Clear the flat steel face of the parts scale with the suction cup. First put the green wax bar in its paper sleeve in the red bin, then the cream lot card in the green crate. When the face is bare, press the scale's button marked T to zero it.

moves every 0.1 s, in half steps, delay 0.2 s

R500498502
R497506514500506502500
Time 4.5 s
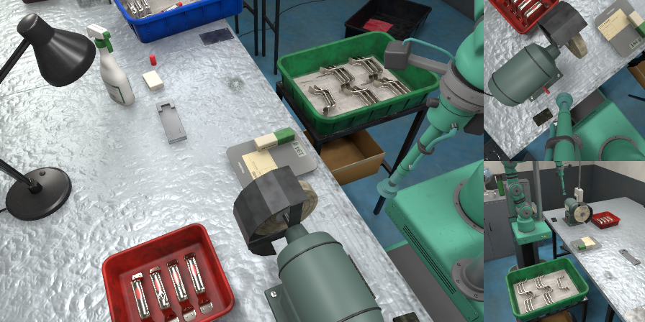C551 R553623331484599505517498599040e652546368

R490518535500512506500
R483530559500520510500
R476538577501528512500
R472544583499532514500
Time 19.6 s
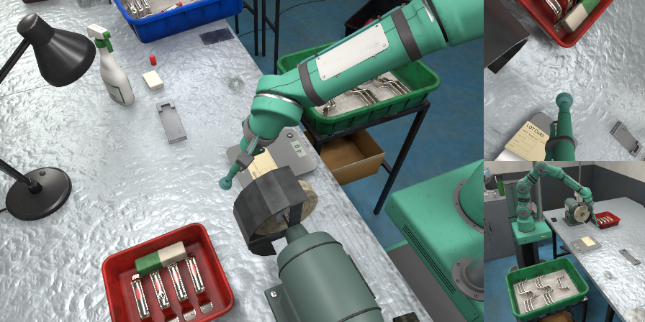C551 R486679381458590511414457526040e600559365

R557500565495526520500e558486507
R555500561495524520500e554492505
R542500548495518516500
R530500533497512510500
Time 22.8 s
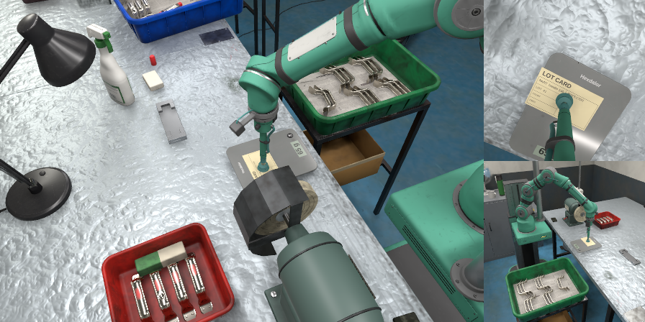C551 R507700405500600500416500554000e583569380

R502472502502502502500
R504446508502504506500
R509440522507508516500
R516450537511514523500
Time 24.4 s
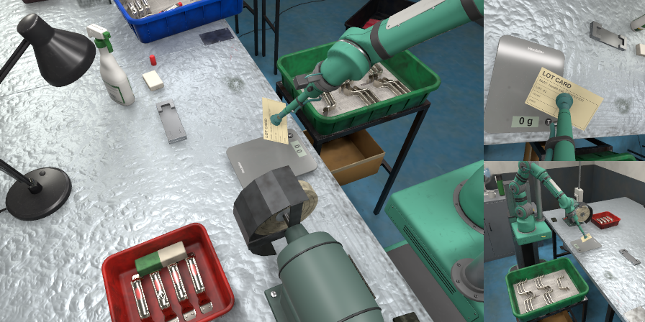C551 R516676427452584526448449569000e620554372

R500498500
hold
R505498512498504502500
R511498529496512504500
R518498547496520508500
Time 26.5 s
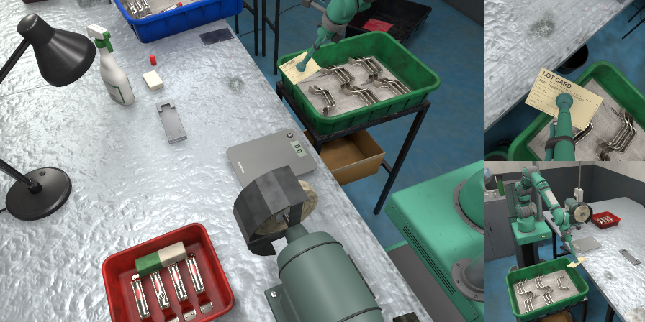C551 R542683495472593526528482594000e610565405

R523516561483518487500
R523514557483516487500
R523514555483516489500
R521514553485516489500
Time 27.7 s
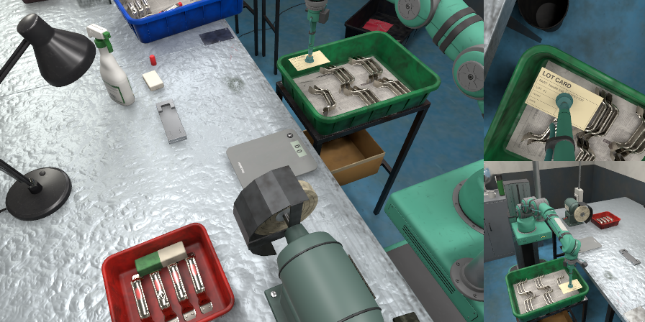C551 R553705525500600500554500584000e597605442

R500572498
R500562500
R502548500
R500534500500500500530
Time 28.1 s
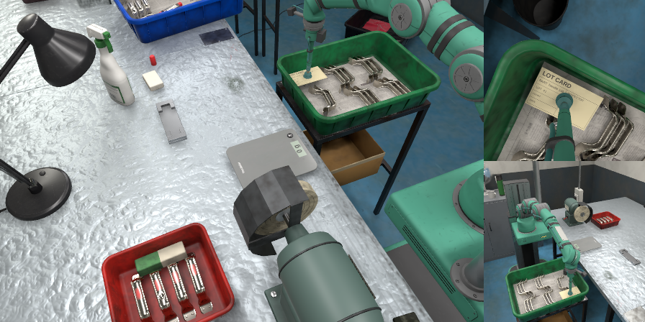C551 R553721525500600500554500584000e595612444

R500518500
R500508498
R502502498
hold
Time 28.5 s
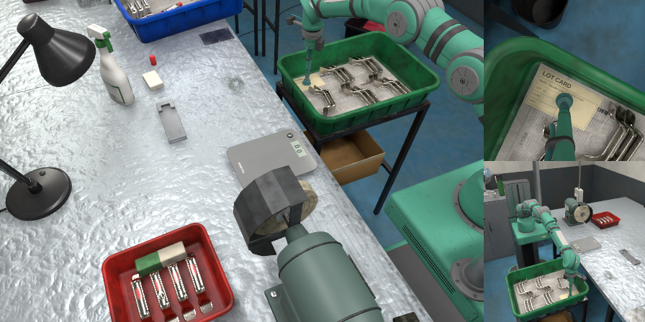C551 R553726525500600500554500584040e595616445

hold
hold
R502472498
R502442498
R500412500
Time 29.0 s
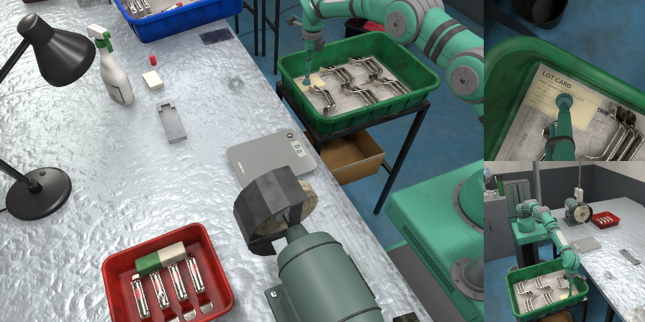C551 R553725525501600500554500584040e595615445

R502398498
R502390498
R500396494
R495422478500496504500
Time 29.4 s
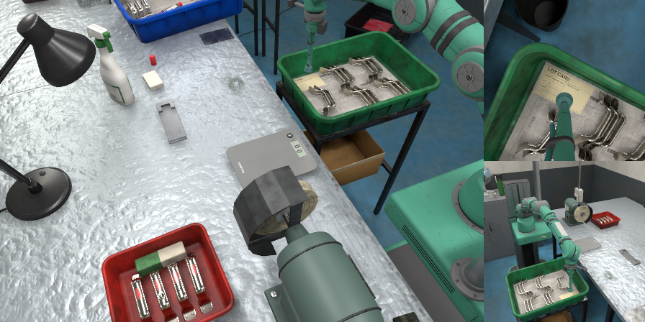C551 R553704525500600501554499584040e597604441

R490448460504492506500
R488460451506492508500
R483470443506492508500
R481482437506490508500
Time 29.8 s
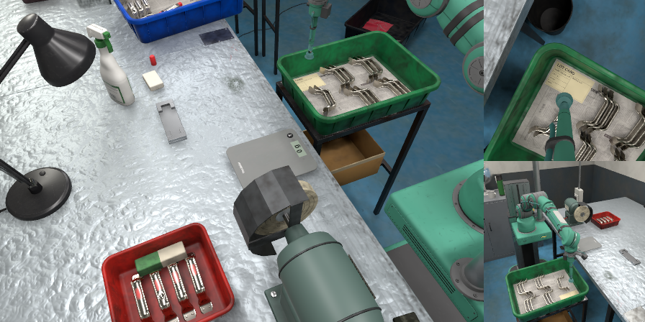C551 R551690518496600504550499587040e599590433

R479488431508488510500
R478488425509488512500
R476488419509486512500
R474488413511486511500
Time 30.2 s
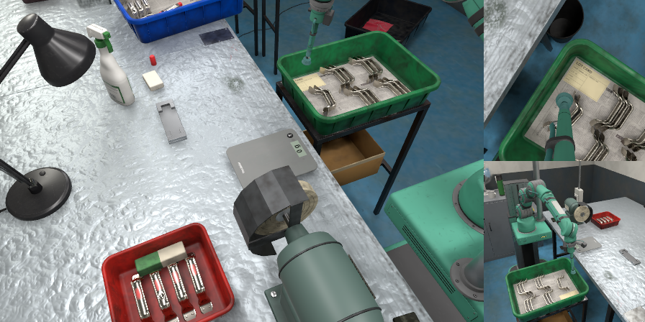C551 R546688503488599510543496590040e603576419

R471486407513486511500
R471484403515484511500
R471486401515484511500
R471486401515484511500
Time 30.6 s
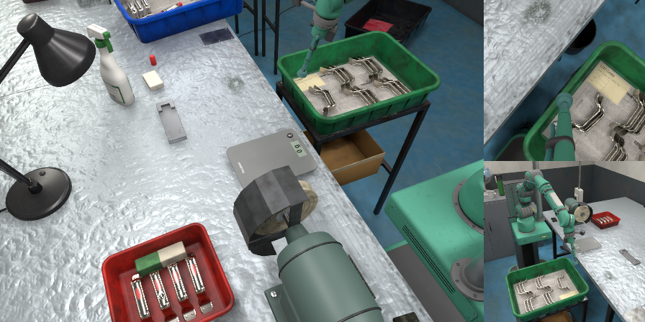C551 R540685483478596518533490594040e608565402

R469486399515484511500
R469488399515486511500
R469494399513486511500
R469508403508488510500
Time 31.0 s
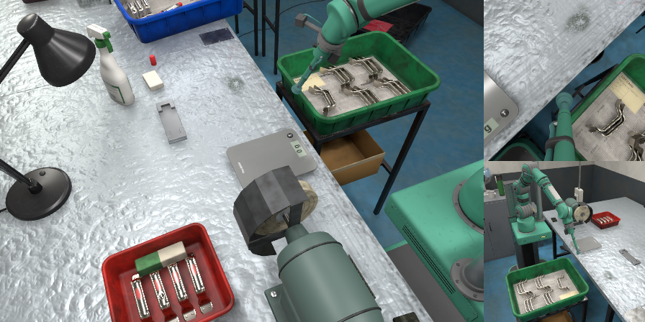C551 R533683460468591527523480595040e615558385

R471532409502492508500
R476550423498494506500
R483556445496496504500
R490552466496498502500
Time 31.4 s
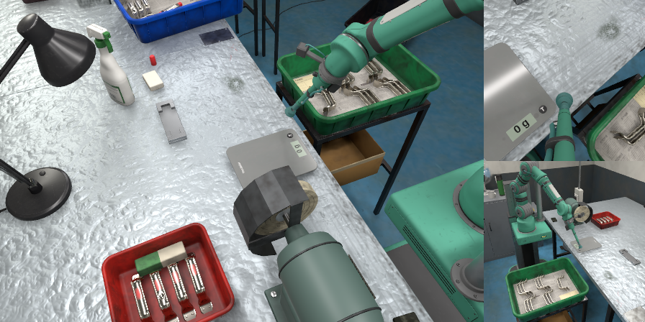C551 R527689441461587528518477596040e616558378

R495542484
R498528494
R500512498
hold
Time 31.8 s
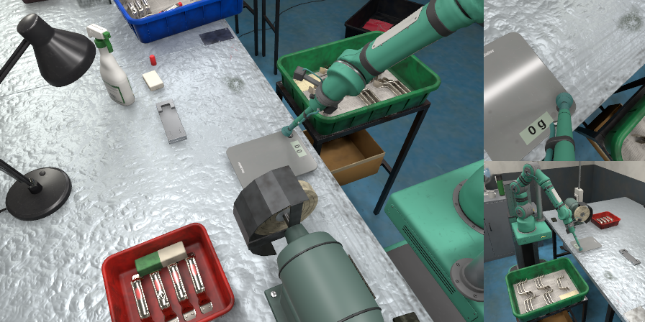C551 R525698436460587527517479596040e611561380

hold
R504480500
R504454502
R502428506
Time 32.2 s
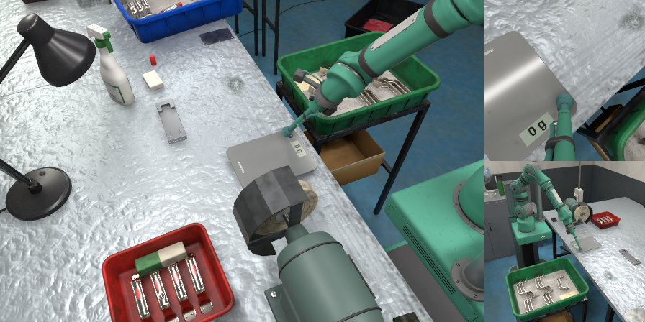C551 R525697436460588526517479596040e612561379

R502414510
R505408514
R507408516
R507408518
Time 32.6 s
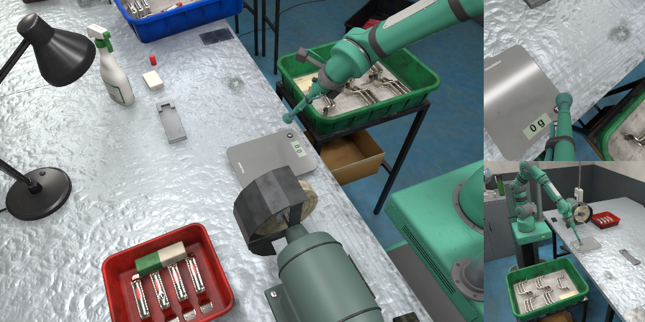C551 R526680438459587527517479596040e621555374

R507410518
R507426514
R504446510
R502470506
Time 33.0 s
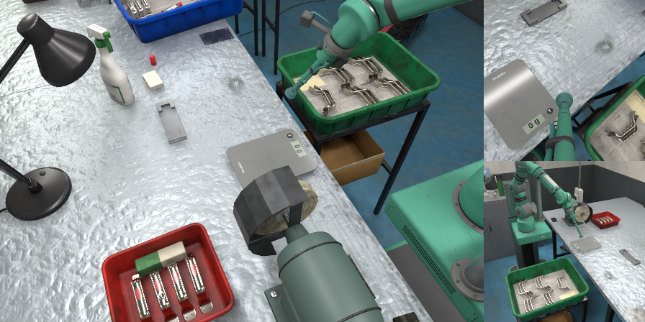C551 R527661441459587527517479596040e628552370

hold
R500498502
hold
hold
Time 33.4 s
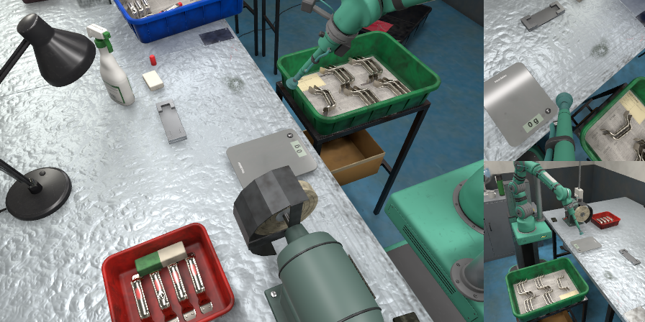C551 R527658442459588526517479596040e629551369

hold
hold
hold
hold
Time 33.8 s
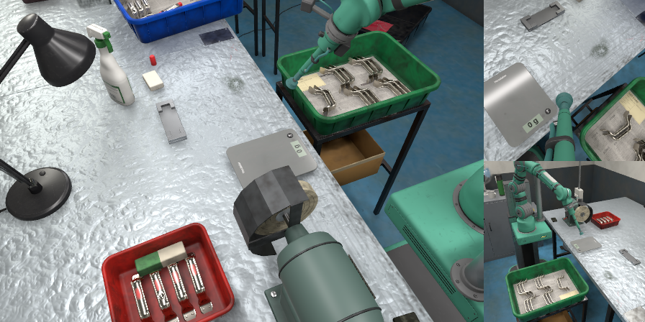C551 R527658442459587527517479596040e629551369

R502498500
hold
hold
hold
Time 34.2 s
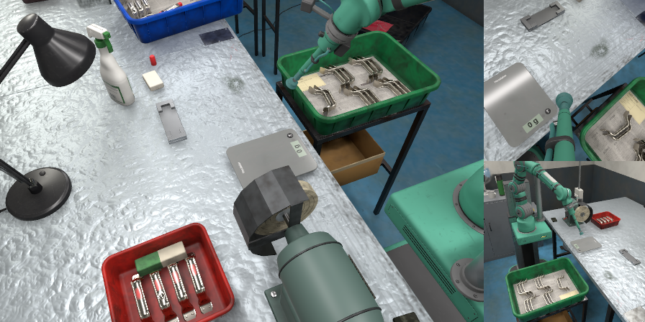C551 R527658442459587527517479596040e629551369

done
